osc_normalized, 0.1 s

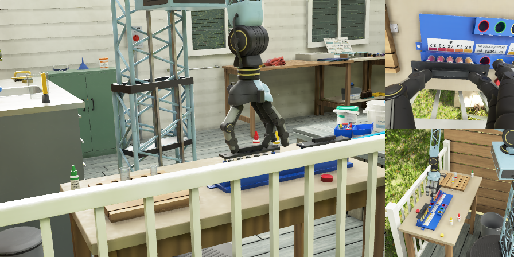R 589 -212 124, -1 0 -100, 31 95 0, 75, tips 0 -49 176, 30 95 176, 0 49 178, -30 94 176. Camera 1372 -1141 432, -72 66 -21, 68 73 -5

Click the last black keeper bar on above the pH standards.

[0.002, 0.000, -0.023, 0.000, 0.000, 0.000, 0.21, 0.000, 0.000, 0.000, 0.000, 0.000, 0.000, 0.000, 0.000, 0.000, 0.000, 0.000, 0.000]
